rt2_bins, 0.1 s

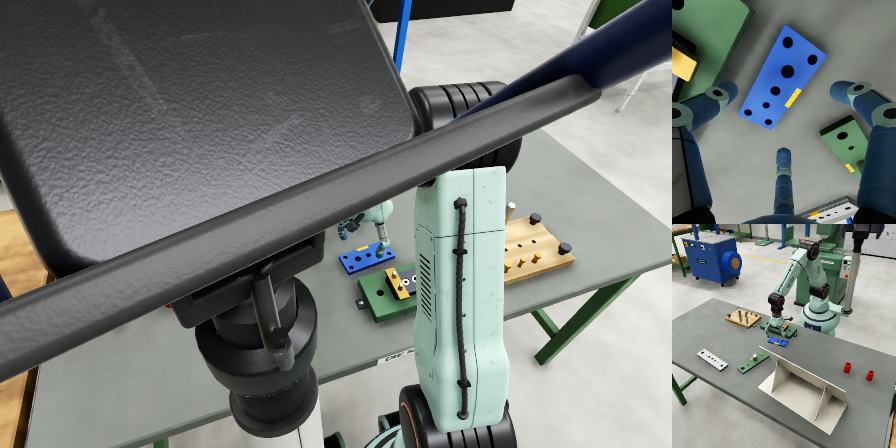R 423 -87 73, 1 0 -100, 99 13 1, 95, tips 0 -56 147, 48 28 147, -48 28 147. Base. Camera -119 210 759, 64 -25 -73, -33 -94 3

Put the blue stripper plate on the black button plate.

0 128 128 123 128 128 128 83 128 128 128 128 128 128 128 128 128 128 128 128
